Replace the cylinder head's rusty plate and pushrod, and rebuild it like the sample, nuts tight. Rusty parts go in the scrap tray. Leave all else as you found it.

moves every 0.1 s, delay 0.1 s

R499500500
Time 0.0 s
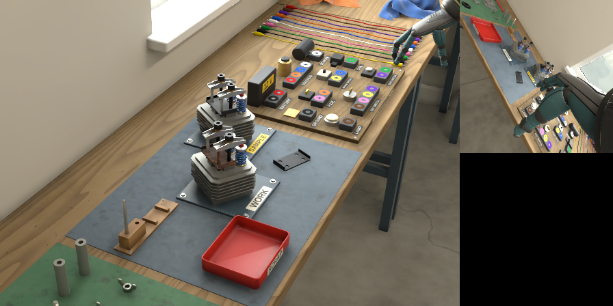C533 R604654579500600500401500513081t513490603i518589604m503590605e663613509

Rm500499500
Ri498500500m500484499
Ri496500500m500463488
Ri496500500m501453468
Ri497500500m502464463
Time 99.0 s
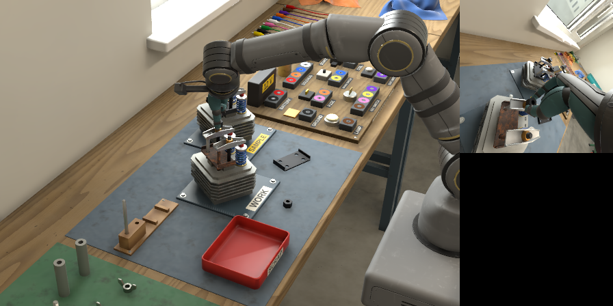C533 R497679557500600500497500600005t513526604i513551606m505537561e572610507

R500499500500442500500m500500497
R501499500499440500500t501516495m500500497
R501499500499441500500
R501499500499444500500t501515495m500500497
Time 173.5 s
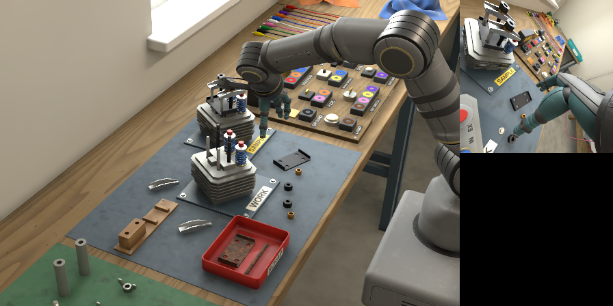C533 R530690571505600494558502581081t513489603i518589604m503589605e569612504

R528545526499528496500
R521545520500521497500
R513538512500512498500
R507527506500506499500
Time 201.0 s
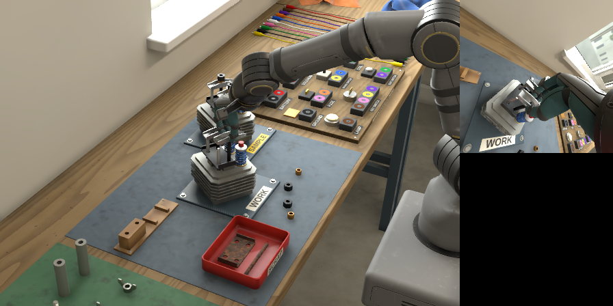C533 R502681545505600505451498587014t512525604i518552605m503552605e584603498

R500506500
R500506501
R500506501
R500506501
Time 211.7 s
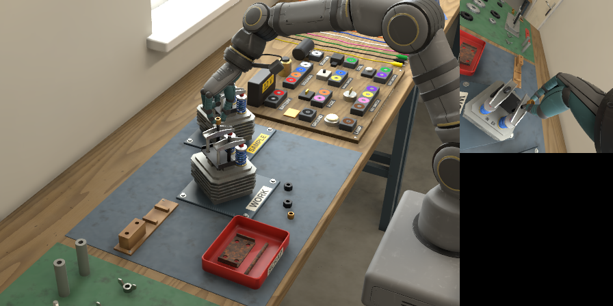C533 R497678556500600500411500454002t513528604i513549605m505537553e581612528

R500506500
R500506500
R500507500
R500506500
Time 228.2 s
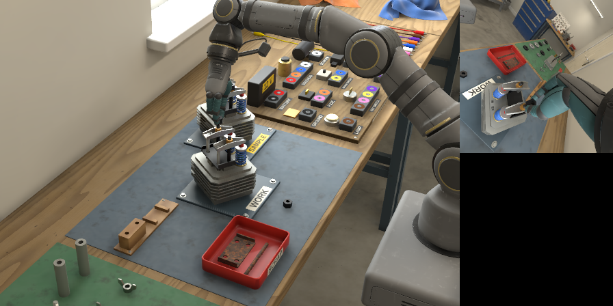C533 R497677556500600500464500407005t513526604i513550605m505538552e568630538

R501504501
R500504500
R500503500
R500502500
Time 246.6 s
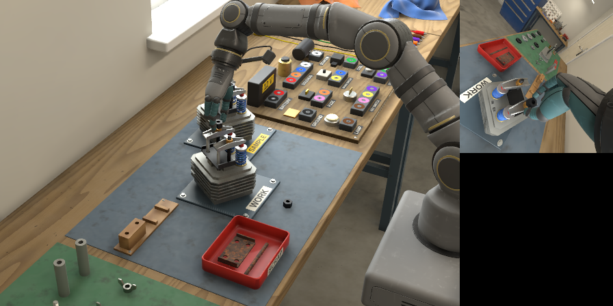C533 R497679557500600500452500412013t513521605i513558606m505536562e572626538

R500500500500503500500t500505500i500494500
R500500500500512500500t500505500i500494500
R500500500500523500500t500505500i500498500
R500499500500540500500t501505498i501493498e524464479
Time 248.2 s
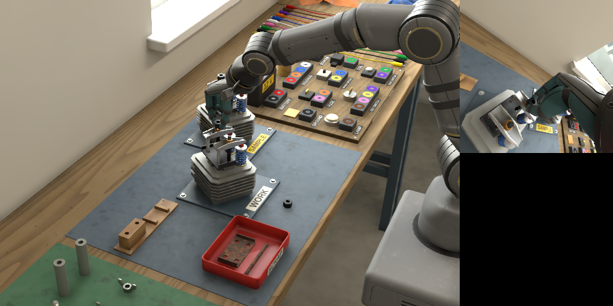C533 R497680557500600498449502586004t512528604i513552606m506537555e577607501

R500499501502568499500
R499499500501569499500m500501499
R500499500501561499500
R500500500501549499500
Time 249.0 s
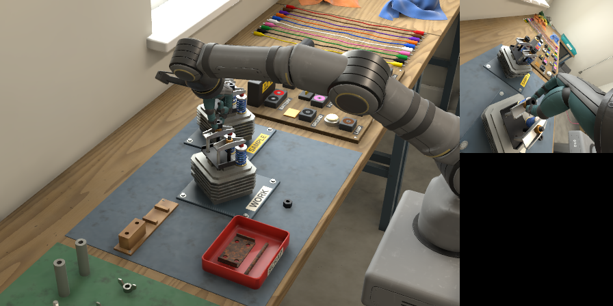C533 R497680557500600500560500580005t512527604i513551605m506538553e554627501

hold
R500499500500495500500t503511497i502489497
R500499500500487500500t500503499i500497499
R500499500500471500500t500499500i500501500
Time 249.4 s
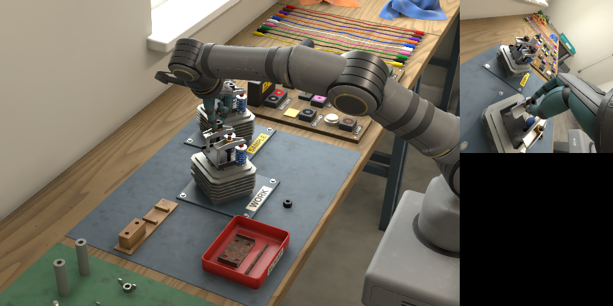C533 R497680557500600500556500583005t512527604i513552606m506538553e555626500

R500499501499455500500t500498500
R500499501499443500500t500498500i500501500
R501499501500438500500t500497500i500502500
R501500500500438501500t499494500i500505499m500500502
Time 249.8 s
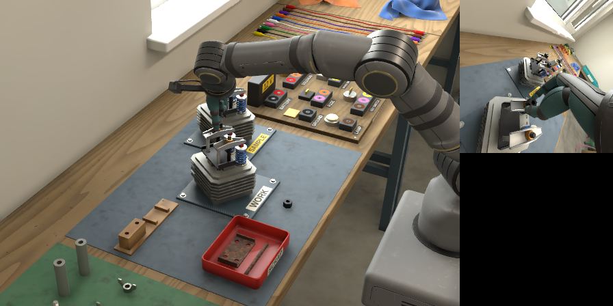C533 R497679557501600500499500600010t513523605i513554606m506538553e568613498

R501500500500438501500i500505499m500497504
R500500500499441501500t500497500i500503500m500499505
R500499501500444500500t501500500i500501500m500500505
R500499501500446500500m500500505
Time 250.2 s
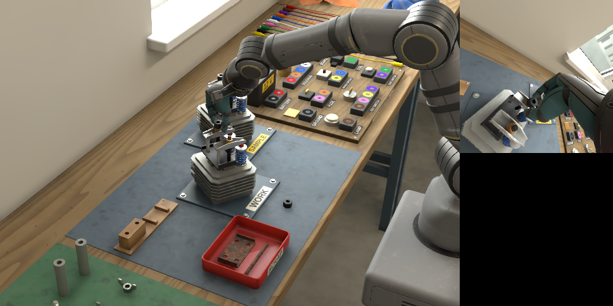C533 R497680556501600500433501575015t512519605i513559605m506536558e581605505

R500499502500448501500m500500504
R500499502499447501500m500500502
R499498502499444501500m500501502
R498499501499440501500
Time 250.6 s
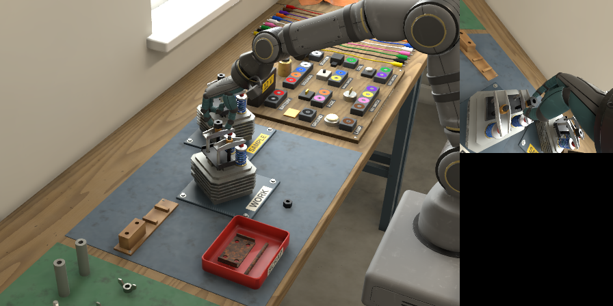C533 R498680556502600501402501520015t513520605i513558605m506536561e586605516

R498499501498438501500
R498499501498438501500
R499499501498438500500
R500500501498441500500
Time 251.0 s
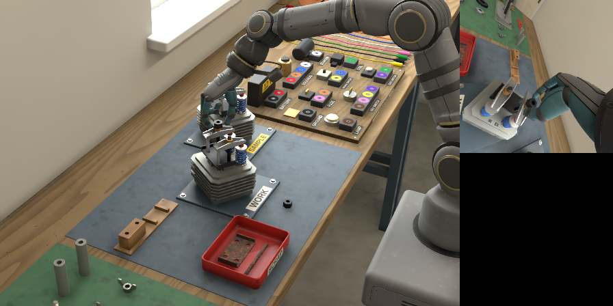C533 R497679556500600501414501448015t513520605i513558605m506537562e581613530

R501500502499450500500
R501500501499463500500
R501500501500479500500
hold
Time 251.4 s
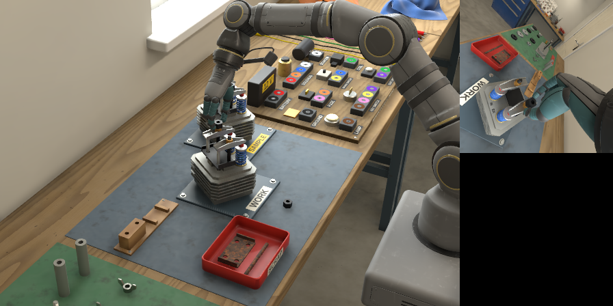C533 R497679557500600500450500413015t513520605i513558605m506537562e572625538

R500500500
hold
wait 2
R500500500500499500500t500502500i500499500
R500500500500498500500t500505500i500496500
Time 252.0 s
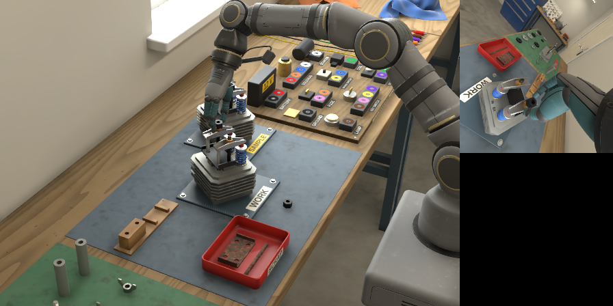C533 R497679557500600500451500413015t513520605i513558605m506537562e572626538

R500500500500499500500t500505500
R500499500500503500500t500505500i500496500
R500499500500512500500t499505500i500495500
R500499500500523500500
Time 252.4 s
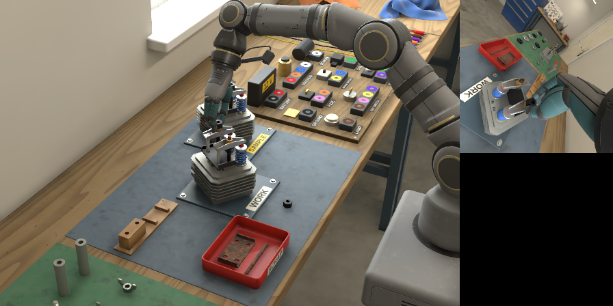C533 R497680557500600500451500413008t513525605i513554605m506537562e573625538

R500499500500540500500t500499500i501495500
R500500500500555500500t501507498i501495499m500500499
R501500500500565500500t502513495i501490496m500500497
R501500501500567500500t503519493i502486494
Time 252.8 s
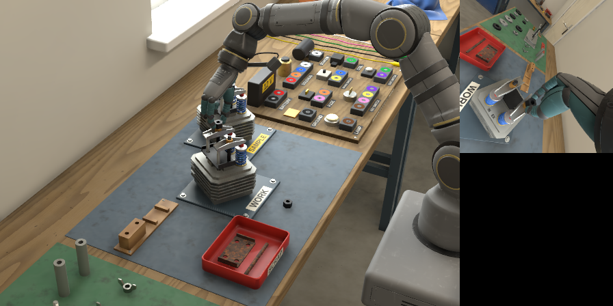C533 R497680557501600500415501447006t512525605i513551606m506537562e582612529

R501500500500565501500m500500497
R501500500501561500500i503485495m500500497
R500499500501557500500t503516495
R500499500500553500500m500500497
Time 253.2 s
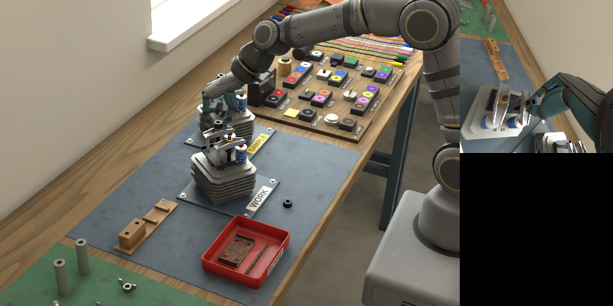C533 R497680557501600500402501521004t512528604i514552605m506537558e586605515

R499500499500552501500
R499500499500554500500
R499500500501558499500t504515495i501483493m500500498
R499499501502563499500
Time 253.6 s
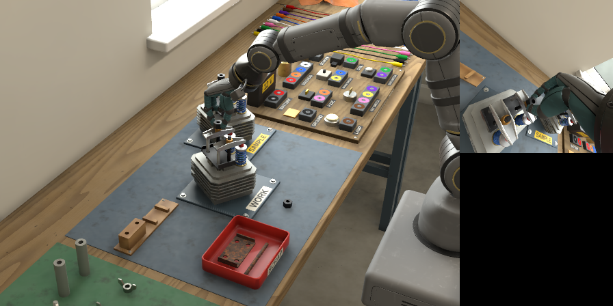C533 R497680556500600498434501575004t511529604i514553606m506537556e580605504

R499499501502566499500e456527472
R499499501502568499500i503485495m500501498
R499499500502569499500
R499499500501561499500
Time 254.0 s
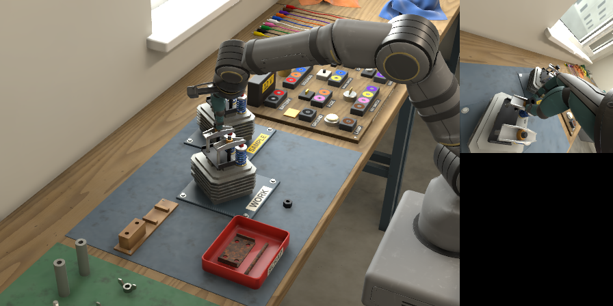C533 R497680557499600499507501600005t513527604i513551605m506538553e565616497

R499500500501550499500
R500500500500532499500
hold
hold
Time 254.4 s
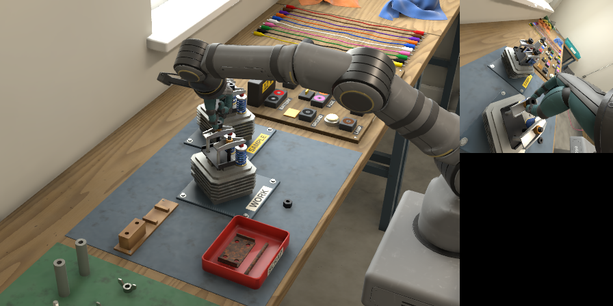C533 R497680556499600500559501581005t512527604i514552605m506538553e555627500

hold
R499499501500495499500t504515495i501486495
R499499501500488499500t502507498i500494498
R499499501500471500500t500499500i501500500
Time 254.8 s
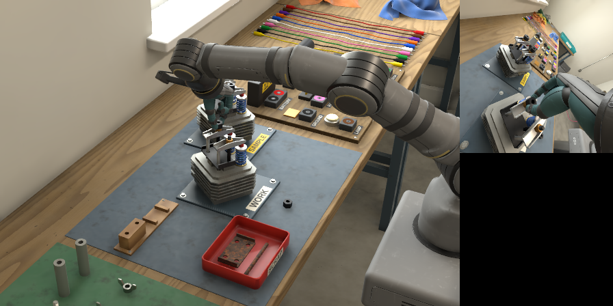C533 R497680556500600500558500581005t512527604i514552605m506538553e555626500

R500499501500455500500t500499500i501501500
R501499501500443500500t500498500i501502500
R501500500500438500500t500498500i500502500
R501500500500438500500t499497500i500504500
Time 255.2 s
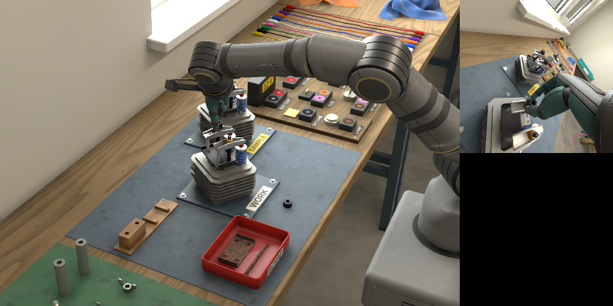C533 R497680557501600500509500600009t513524605i514554606m506538553e568613497

R500500500500438501500t499495500i499504500m500499504
R500500500499441501500t500496500m500498506
R500499500499443501500t500498500m500498506
R500499501500446500500m499500505
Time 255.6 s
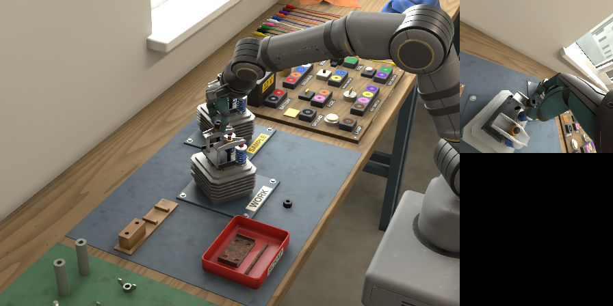C533 R497680556501600499440501580015t512520605i514558606m506536557e581605504

R500498502500448501500i499500500m499500504
R499499502500447501500
R499498502499444501500m500500502
R498498501499440501500
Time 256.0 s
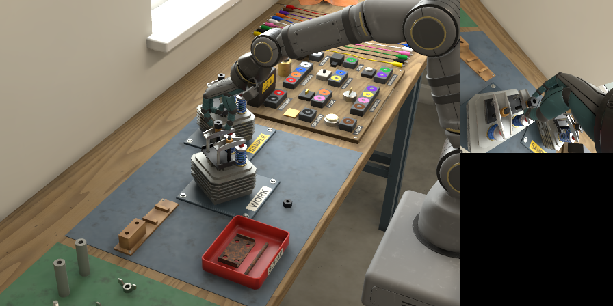C533 R497680556501600501404501528015t512520605i513559606m505536562e586605516

R498498501498438501500
R498499501498438501500
R499499501498438500500
R500500501498441500500
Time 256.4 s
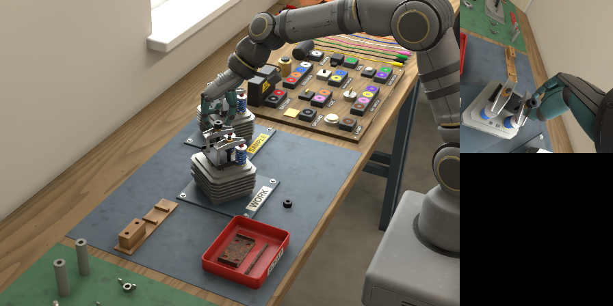C533 R497680556500600501410501457015t512520605i513559606m505536562e581613530

R501500501499450500500
R501501501499463500500
R501500501499479500500
hold
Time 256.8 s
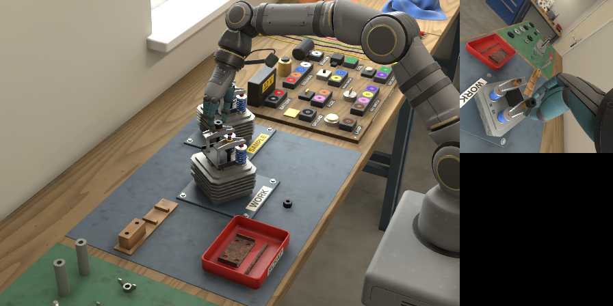C533 R497680557500600500448500415015t512520605i513559606m505536562e572625538

hold
hold
R500500500500495500500t500503500i500497500
R500500500500491500500t500506500i500494500
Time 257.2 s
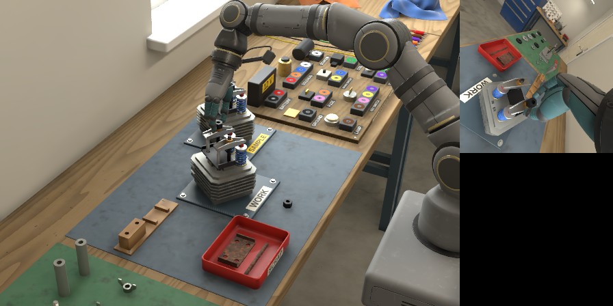C533 R497680557500600500452500413015t512520605i513559606m505536562e572626538

R500500500500493500500i500494500
R500499500500500500500t500505500i500494500
R500499500500511500500t501505500i501494500
R500499500500522500500t500501499i500497499
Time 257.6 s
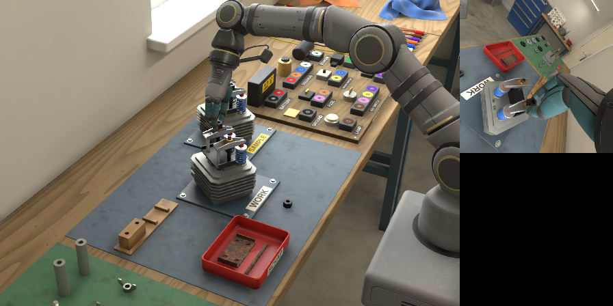C533 R497680557500600500457500410006t512525605i513553606m505536562e571627538

R500499500501537500500t501507497i501492497m500500499
R500500500501550500500t502514495i502487495m500500497
R501499501500558500500t502518494i503484494
R501499501500561500500m500500497
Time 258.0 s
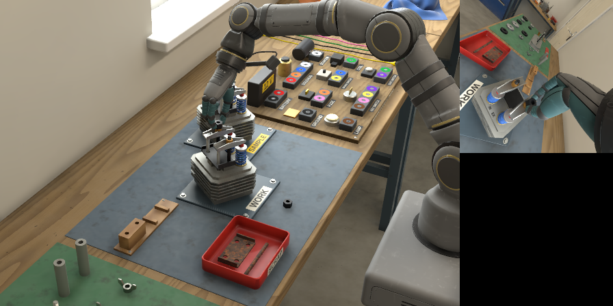C533 R497680556500600500421501438005t512526604i513551605m505536561e580614531

R501499500500562500500m500500497
R501499500501561500500t503516495
R501500500501558500500t504516495m500500497
R500500500500554500500
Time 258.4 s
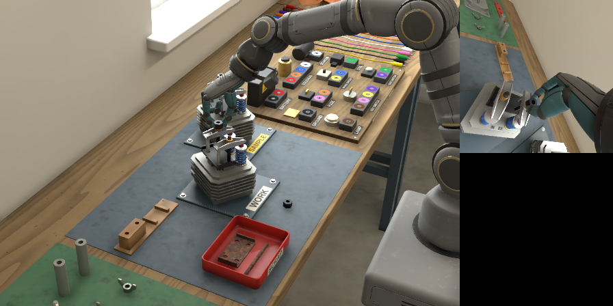C533 R497680557501600500400501507004t511528604i514551606m505537557e586605517

R500500500500552500500
R500500500500551500500t504515495m500500498
R500500500501552500500
R500499500501555500500
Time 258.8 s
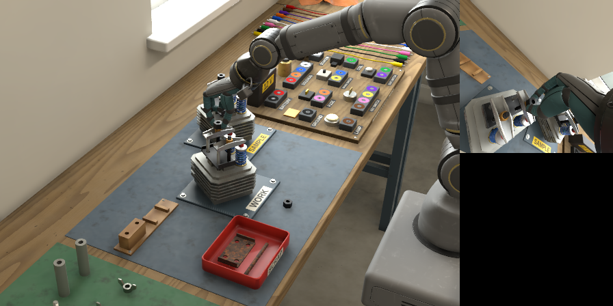C533 R497680557500600498424501565004t512528604i514552606m505537555e582605506

R499499500502559499500m500501498
R499499500502561499500
R499499500502562498500
R499499501501562499500
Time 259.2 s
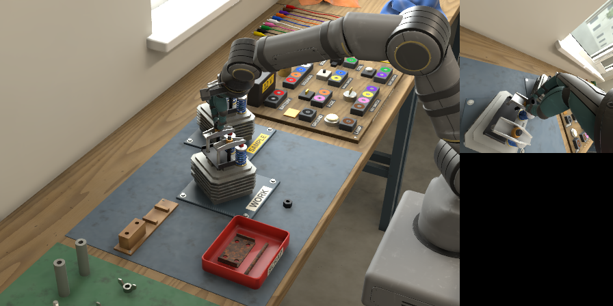C533 R497680557499600499483501599004t513527604i514551606m505537553e570611499

R499499500501559499500
R499500500501551499500
R500500500501539499500
R500500500500523499500
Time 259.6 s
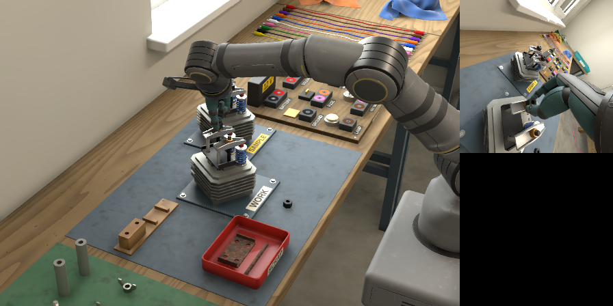C533 R497680557499600500549500587005t512527604i514551605m505538553e557624500

hold
hold
hold
R500499500500495499500t503511497i501490497
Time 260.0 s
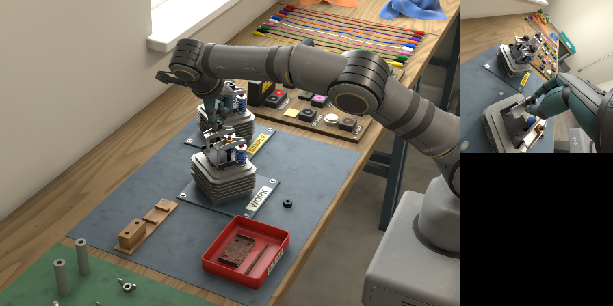C533 R497680557500600500560500580005t512527604i514551605m505538553e555627501

R500499500500488500500t501502499i500497499
R500499501500471500500t500499500i500501500
R500499501500455500500t500498500i500501500
R500499501500443500500i500502500
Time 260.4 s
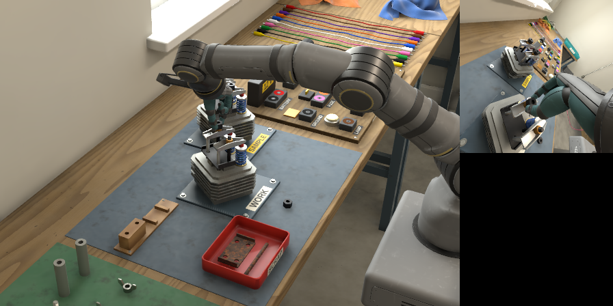C533 R497680557500600500543500590007t512525605i513553606m505538553e560620498

R501500500500438500500t499498500i500502500
R500500500500438500500t499495500i500505500m500499502
R500500500500438500500t500495500m500500505
R500500500499441500500t500497500m500500506
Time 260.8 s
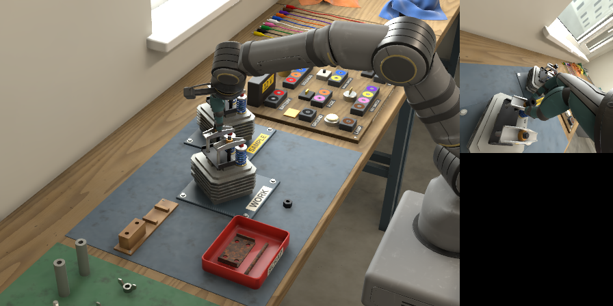C533 R497680557501600500472500596012t512522605i513557606m505537554e576608500

R500500501499443501500i499501500m500500505
R500499501499446501500m500500505
R500498502500448501500m500500502
R500498502500448501500m500500502
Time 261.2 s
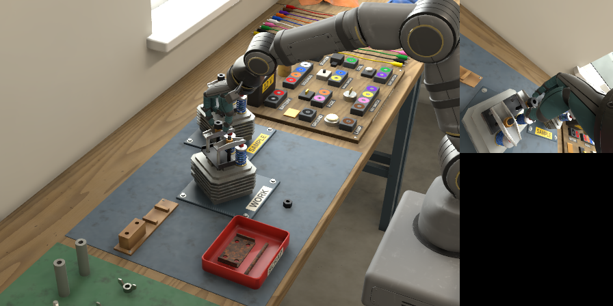C533 R497680556501600500417501556016t512520605i513559606m505537561e584604510

R499498502499444501500
R499499501499440501500
R498499501498438501500m500500501
R498499501498438501500
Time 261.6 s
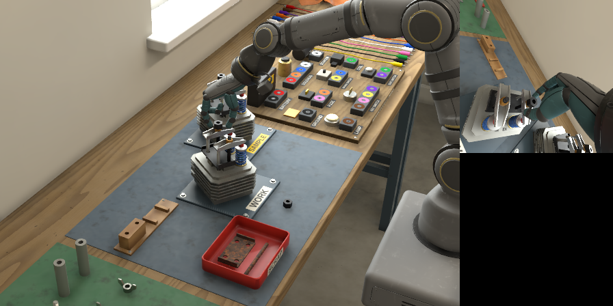C533 R497680556501600502400501493016t512520605i513559606m505537562e585608523

R499499501498438500500
R500500501498441500500
R501500501499450500500
R501500501499463500500
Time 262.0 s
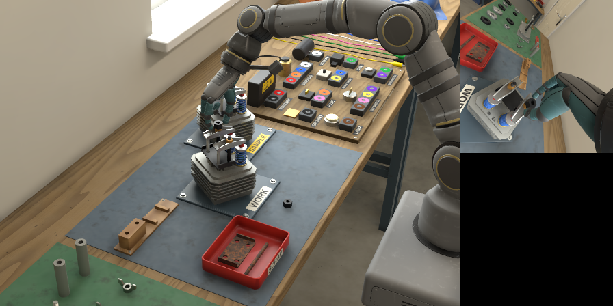C533 R497680556500600500431501428015t512520605i513559606m505537562e576621536

R501500500500479500500
hold
R500500501500498500500
hold
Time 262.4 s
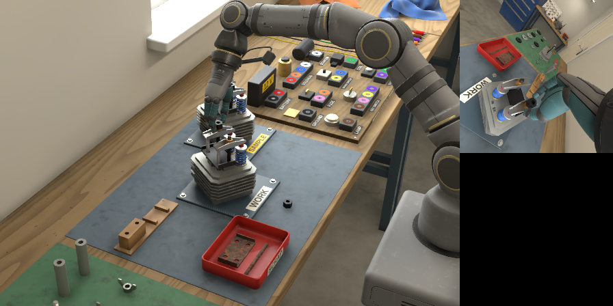C533 R497680557500600500451500413015t512520605i513559606m505537562e572626539

R500500501
R500500500500499500500t500505500i500493500
R500500500500497500500t500506500
R500500500500495500500i501492500
